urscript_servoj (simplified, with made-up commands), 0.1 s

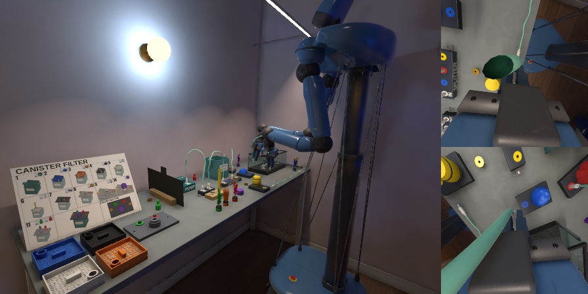R joints -29 9 93 5 -90 -48, 475 22 953, 13 19 -97, 97 -23 9, 11. L joints -8 -22 122 19 -95 -77, 304 110 951, 3 -32 -95, -100 -5 -1, 11. Torso joints 830. Base. Camera -296 1346 1294, 63 -76 -17, -77 -64 3
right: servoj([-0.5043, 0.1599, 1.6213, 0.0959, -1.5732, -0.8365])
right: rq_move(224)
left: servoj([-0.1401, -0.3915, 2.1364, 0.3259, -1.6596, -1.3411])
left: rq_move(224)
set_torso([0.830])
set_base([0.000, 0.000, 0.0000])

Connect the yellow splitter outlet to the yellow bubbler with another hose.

right: servoj([-0.5003, 0.1626, 1.6151, 0.0974, -1.5707, -0.8404])
right: rq_move(255)
left: servoj([-0.1444, -0.3860, 2.1312, 0.3249, -1.6599, -1.3365])
left: rq_move(255)
set_base([-0.001, 0.001, 0.0006])
